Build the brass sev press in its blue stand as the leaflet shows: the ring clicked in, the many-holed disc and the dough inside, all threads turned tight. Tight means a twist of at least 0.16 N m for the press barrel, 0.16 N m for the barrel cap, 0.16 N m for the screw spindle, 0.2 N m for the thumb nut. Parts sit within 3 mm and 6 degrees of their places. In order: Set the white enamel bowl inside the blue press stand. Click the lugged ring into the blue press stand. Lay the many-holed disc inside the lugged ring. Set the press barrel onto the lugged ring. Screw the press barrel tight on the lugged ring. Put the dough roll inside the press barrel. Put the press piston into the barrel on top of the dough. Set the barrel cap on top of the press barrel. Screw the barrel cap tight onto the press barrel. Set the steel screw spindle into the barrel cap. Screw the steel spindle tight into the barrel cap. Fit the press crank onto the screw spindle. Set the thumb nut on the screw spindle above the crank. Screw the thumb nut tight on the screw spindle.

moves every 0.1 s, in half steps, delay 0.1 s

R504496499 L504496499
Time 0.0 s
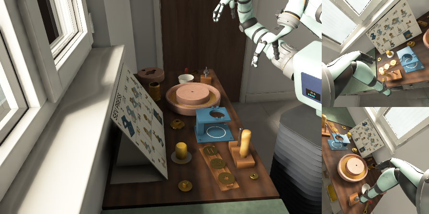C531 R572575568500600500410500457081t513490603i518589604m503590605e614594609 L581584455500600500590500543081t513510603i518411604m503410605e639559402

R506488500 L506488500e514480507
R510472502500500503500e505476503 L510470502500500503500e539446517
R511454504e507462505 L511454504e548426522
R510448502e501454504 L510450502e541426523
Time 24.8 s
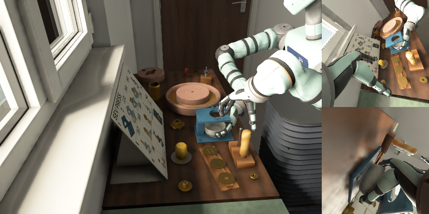C531 R546660469408540498503502400081t513492602i518590602m504594602e574617562 L547605401500600500559500419081t513510603i518411604m503410605e623593388

Rt500502501i500499501m500499501
Rt500508503i500493503m500494503
hold
Rt500509502i500492503m500494502
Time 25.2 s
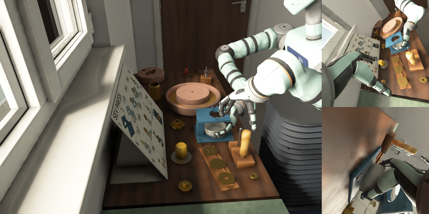C531 R546660469408540498503502400080t513496605i518587604m504589604e574617562 L547605401500600500559500419081t513510603i518411604m503410605e623593388

Rt500512502i500490503m500494501
Rm500495501
Ri499489503
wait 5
R500496503
R503494503
R510494505
R515496505
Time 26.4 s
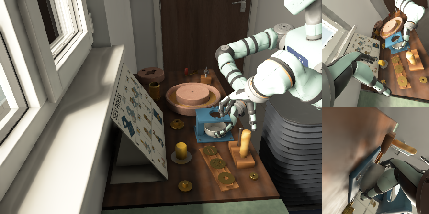C531 R546660469408540498503502400081t513495605i518588604m504588605e574617562 L547605401500600500559500419081t513510603i518411604m503410605e623593388

hold
R506498500
R503500500
Rt500510502i499492502m500497500
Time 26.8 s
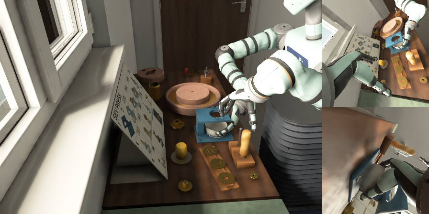C531 R548660469408540498503502400081t513495605i518588604m504588605e574617562 L547605401500600500559500419081t513510603i518411604m503410605e623593388

Rt500503501i500497501m500499500
Rt500499500i500501500m500501500
Rm500502500
Rt500501500i500501500m500502500
Rt501500500i500501500m500503499
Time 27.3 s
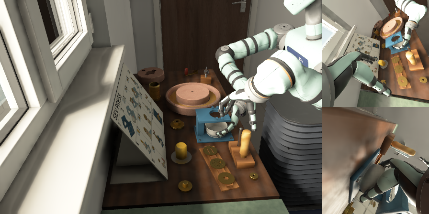C531 R548660469408540498503502400081t513491604i517591604m503589605e574618562 L547605401500600500559500419081t513510603i518411604m503410605e623593388

Rt500495499i500504498m500505498
Rt500490496i500507496m500508496
Ri500505497m500505497
hold
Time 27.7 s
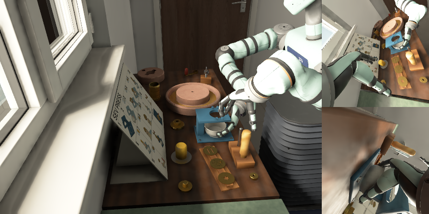C531 R548660469408540498503502400081t513487602i517593602m503594603e574618562 L547605401500600500559500419081t513510603i518411604m503410605e623593388

hold
Rt500499499
hold
Rt500500499
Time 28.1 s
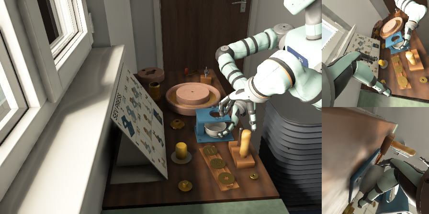C531 R548660469408540498503502400081t513483600i518596600m503596601e574618562 L547605401500600500559500419081t513510603i518411604m503410605e623593388

hold
hold
hold
Ri500499500
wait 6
Rt500504503i500496503m500495503
Rt500510505i500491505m500489504
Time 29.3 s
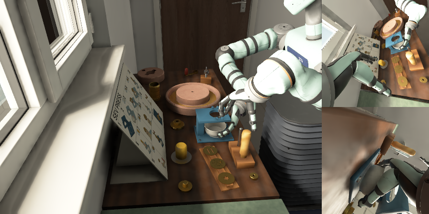C531 R548660469408540498503502400081t513483600i518595600m503596601e574618562 L547605401500600500559500419081t513510603i518411604m503410605e623593388

Rt500511504i500488504m500488503
Rt500506502i500494502m500491501
Rt500502501i500497501m500497501
Rt500498500i500498501
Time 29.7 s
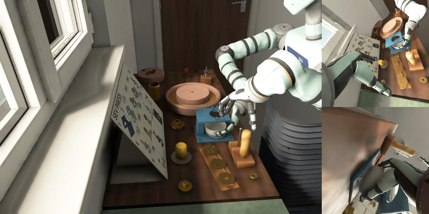C531 R548660469408540498503502400081t513492604i517585605m503586605e574618562 L547605401500600500559500419081t513510603i518411604m503410605e623593388

Rt500504501i500494501m500497501
hold
Rt500506502i500496501
Rt500509502i500495500m500494500
hold
Rt500508502
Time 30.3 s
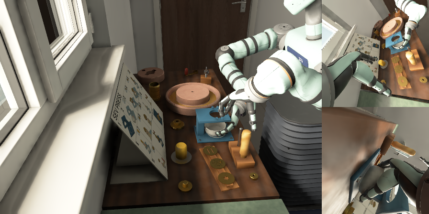C531 R548660469408540498503502400079t513492604i518582606m503584605e574618562 L547605401500600500559500419081t513510603i518411604m503410605e623593388

Rt499507502
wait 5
R506496500
R508496501
R510496502
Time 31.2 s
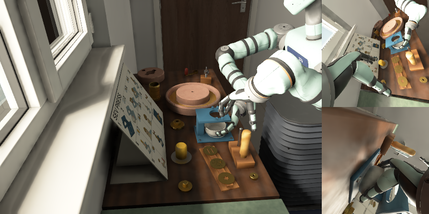C531 R548660469408540498503502400080t513491604i518582605m503584605e575618562 L547605401500600500559500419081t513510603i518411604m503410605e623593388

R510496502
hold
Rt500506502i500496501m500496500
R503498500t500502500i500499500m500499500
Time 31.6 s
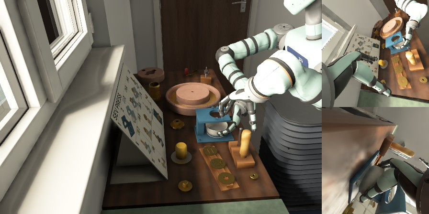C531 R550660469408540498503502400080t513491604i518582605m503584605e575618562 L547605401500600500559500419081t513510603i518411604m503410605e623593388

Rt500499500i500501500m500501500
Ri500501500m500501500
Rt501500500i500501500m500501500
Rt500498499i500502500m500502500
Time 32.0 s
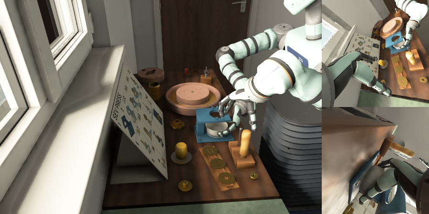C531 R550660469408540498503502400081t513489603i518584605m503586605e575618562 L547605401500600500559500419081t513510603i518411604m503410605e623593388

R503496503t500494497i500506499m500506499
Rt500492496i500511496m500509497
Rt500495497
Rt501498499
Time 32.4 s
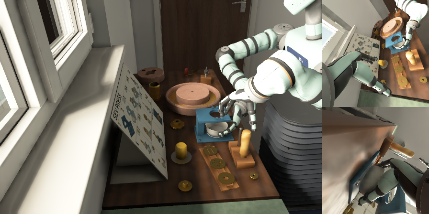C531 R550660469408540498503502400081t513484601i518591604m503592604e575618562 L547605401500600500559500419081t513510603i518411604m503410605e623593388

Rt499500500
Rt499500500
Rt500501500
hold
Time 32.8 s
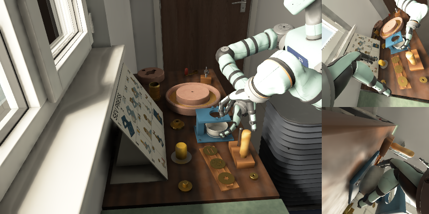C531 R550660469408540498503502400081t513483600i518596601m503596602e575618562 L547605401500600500559500419081t513510603i518411604m503410605e623593388

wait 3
Rt499499500
hold
hold
R521494503e500498494
R541494504e502504493
R554494504e505514490
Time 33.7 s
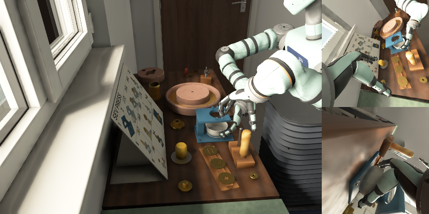C531 R552660469408540498503502400081t512482600i518596601m503596602e575618561 L547605401500600500559500419081t513510603i518411604m503410605e623593388

R561494503e508522488
R565492504e509524489
R561490513e509524495
R546484534498504491500e502518517
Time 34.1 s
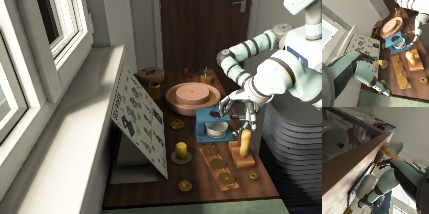C531 R564659470408540498503502400081t512483600i518596601m503596602e576622560 L547605401500600500559500419081t513510603i518411604m503410605e623593388

R524474558494508484500e494510545
R503466580493512480500e489498570
R488460593493514474500e488486587
R482460598492514473500e492476597
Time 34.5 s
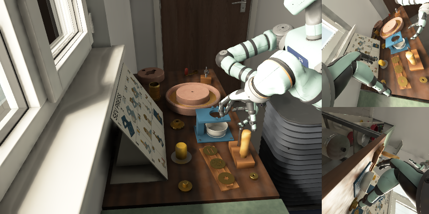C531 R570655481413549501498498400081t512483600i518596601m503596602e575624569 L547605401500600500559500419081t513510603i518411604m503410605e623593388

R482460598493514474500e499470602
R482458598493516474500e506462604
R483458599492516473500e515454609
R482460601492514473500
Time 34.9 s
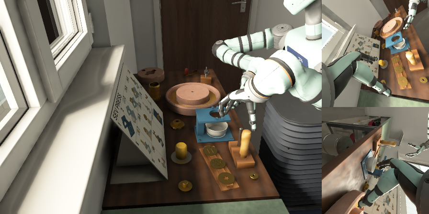C531 R567647502425566506487494401081t512483600i518596601m503596602e575618591 L547605401500600500559500419081t513510603i518411604m503410605e624593388

R480460599492514473500
R480460599492516473500
R482460601492514473500
R482460601492514473500
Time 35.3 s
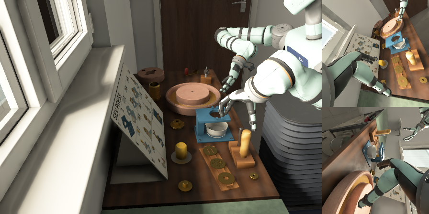C531 R564639523441580508476492403081t512483600i518596601m503596602e584607616 L547605402500600500559500419081t513510603i518411604m503410605e623593388

R482458601492514473500
R480458599492514473500
R480458599492514473500
R479458601492514473500
